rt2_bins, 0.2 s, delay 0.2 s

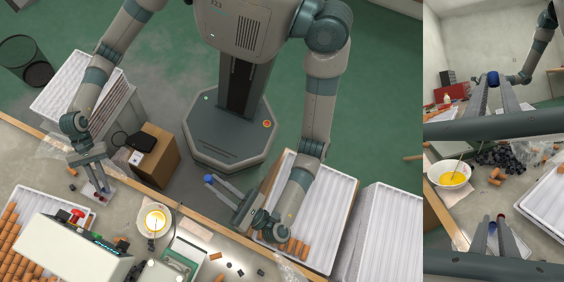R 677 -244 66, 54 51 -67, 69 -73 0, 18. L 522 115 245, -17 -94 30, -99 15 -8, 23. Base. Camera 699 189 1136, -31 -14 -94, -42 91 1

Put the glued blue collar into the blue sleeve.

0 128 128 128 128 128 128 255 128 128 128 128 128 128 218 128 128 128
